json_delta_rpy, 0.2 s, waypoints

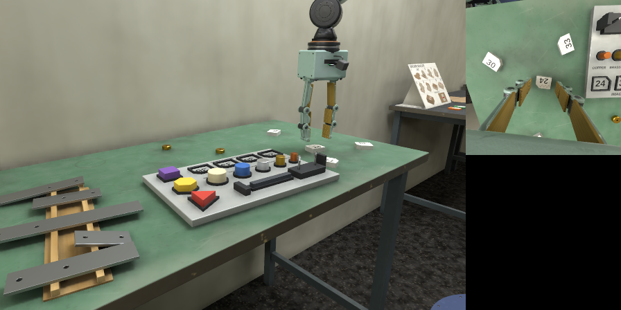R 381 -543 912, 0 0 -100, 98 -22 0, 70. Base. Camera 1178 78 1153, -58 -76 -31, -80 61 0

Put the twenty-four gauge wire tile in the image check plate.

{"arm": {"position": {"x": 0.7, "y": -0.7, "z": -5.0}, "grip": 0.35}}
